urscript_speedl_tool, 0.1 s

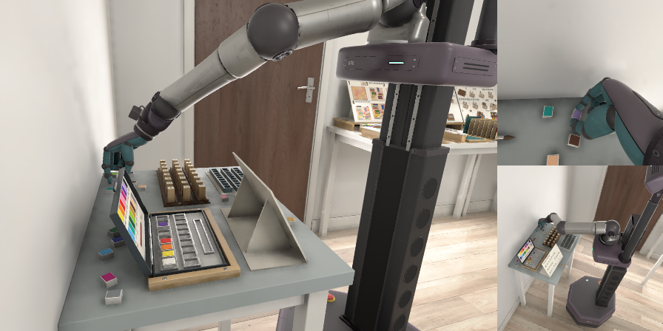R -332 284 783, -5 97 -25, -98 0 20, 7, tips 15 31 125, 15 63 125, 6 43 72, -10 40 64, -21 39 58. Base. Camera 300, 2 28 96, 100 -5 0

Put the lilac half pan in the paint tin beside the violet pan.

speedl(in_tool([0.097, -0.102, -0.042, 0.02, 0.05, -0.26]), a=5)
rq_move(242)
set_thumb([0.000, 0.000, 0.000])
set_index([0.000, 0.000, 0.000])
set_middle([0.000, 0.000, 0.000])
set_ring([0.000, 0.000, 0.000])
set_little([0.000, 0.000, 0.000])
set_base([0.000, 0.000, 0.00])
